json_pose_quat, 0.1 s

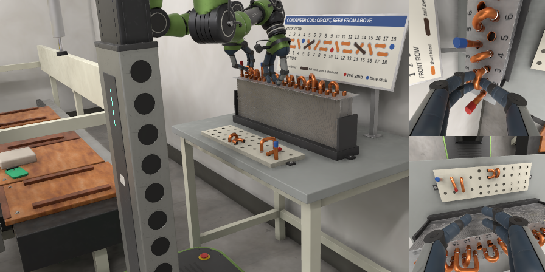R 357 -96 253, 1 19 -98, -1 98 19, 17, tips 0 -18 146, 12 17 147, -12 17 146. L 467 243 252, 55 1 -84, -84 -1 -55, 7, tips 0 12 145, 12 -11 146, -12 -11 146. Base. Camera -520 -1291 522, 43 86 -29, 88 -46 -7
{"right": {"position": [0.357, -0.096, 0.253], "rotation": [0.004, -0.003, 0.996, 0.093], "gripper": 0.017, "thumb": [0.000, -0.018, 0.146], "index": [0.012, 0.017, 0.147], "middle": [-0.012, 0.017, 0.146]}, "left": {"position": [0.467, 0.243, 0.252], "rotation": [0.206, -0.681, 0.674, -0.200], "gripper": 0.007, "thumb": [0.000, 0.012, 0.145], "index": [0.012, -0.011, 0.146], "middle": [-0.012, -0.011, 0.146]}, "base": [0.000, 0.000, 0.000]}

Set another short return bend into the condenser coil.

{"right": {"position": [0.357, -0.095, 0.253], "middle": [-0.012, 0.017, 0.147]}, "left": {"position": [0.468, 0.243, 0.246], "rotation": [0.207, -0.680, 0.676, -0.193], "gripper": 0.000, "thumb": [0.000, 0.004, 0.142], "index": [0.012, -0.004, 0.143], "middle": [-0.012, -0.004, 0.143]}}
